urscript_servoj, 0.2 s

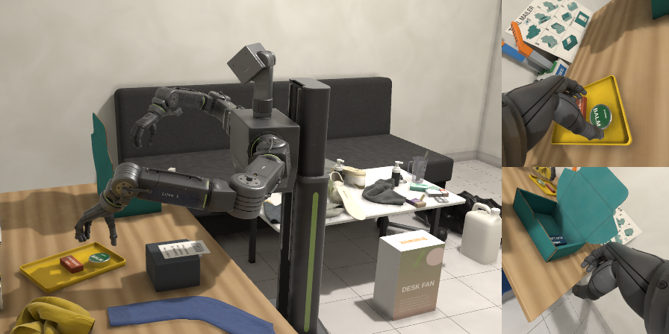R joints 95 90 -78 132 95 -56 10, 417 -260 912, 13 11 -99, 80 57 17, 35, tips 12 15 104, 18 63 105, 3 63 106, -11 64 102, -23 66 92. L joints 82 65 -71 76 100 -67 -28, 584 392 852, 0 1 -100, -81 58 1, 69, tips 12 2 105, 17 -80 105, 3 -80 105, -10 -80 102, -24 -81 89. Torso joints 531. Base. Camera 572 1802 1499, -25 -92 -31, -97 25 3
servoj([1.6644, 1.5773, -1.3587, 2.3112, 1.6645, -0.9849, 0.1658]) # right
rq_move(143) # right
set_thumb([0.012, 0.015, 0.104]) # right
set_index([0.018, 0.063, 0.105]) # right
set_middle([0.003, 0.063, 0.106]) # right
set_ring([-0.011, 0.064, 0.102]) # right
set_little([-0.023, 0.066, 0.092]) # right
servoj([1.4328, 1.1366, -1.2393, 1.3251, 1.7468, -1.1779, -0.4839]) # left
rq_move(37) # left
set_thumb([0.012, 0.002, 0.105]) # left
set_index([0.017, -0.080, 0.105]) # left
set_middle([0.003, -0.080, 0.105]) # left
set_ring([-0.010, -0.080, 0.102]) # left
set_little([-0.024, -0.081, 0.089]) # left
set_torso([0.531])
set_base([0.000, 0.000, 0.0000])

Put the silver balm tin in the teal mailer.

rq_move(142) # right
set_thumb([0.012, 0.015, 0.105]) # right
set_index([0.018, 0.064, 0.105]) # right
set_middle([0.003, 0.063, 0.105]) # right
servoj([1.3497, 1.1420, -1.2484, 1.3370, 1.7460, -1.0900, -0.5066]) # left
set_thumb([0.012, 0.001, 0.104]) # left
set_base([0.000, 0.000, 0.0001])
